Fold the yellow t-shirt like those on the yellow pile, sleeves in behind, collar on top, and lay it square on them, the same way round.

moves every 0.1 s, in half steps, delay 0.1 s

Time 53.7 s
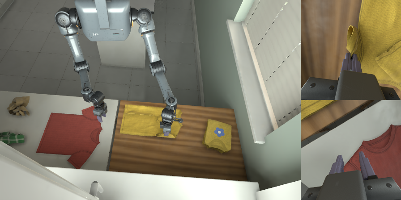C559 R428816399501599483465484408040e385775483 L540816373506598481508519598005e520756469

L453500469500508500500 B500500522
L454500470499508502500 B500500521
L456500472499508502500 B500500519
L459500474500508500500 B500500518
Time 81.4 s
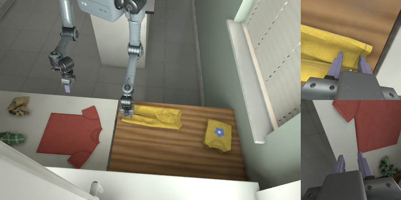C559 R374775431483597483497482402034e368732520 L471827411500600500400500507039e481737494

L500488497
L500480500
L500482503
L501488506
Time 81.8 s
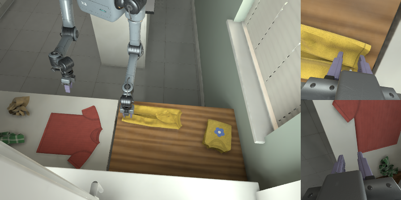C559 R374775431483597483497482402034e368732520 L471824410500600500400500507039e481737494

L502494517
L502496525
L501500527
L500500518
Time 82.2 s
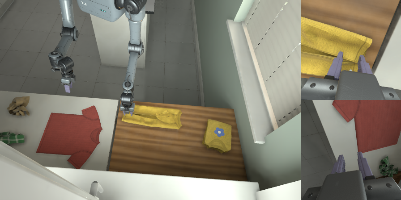C559 R374775431483597483497482402034e368732520 L471822414500600500400500507039e482737498

L501504511
L501508506
L500510503
L500508500
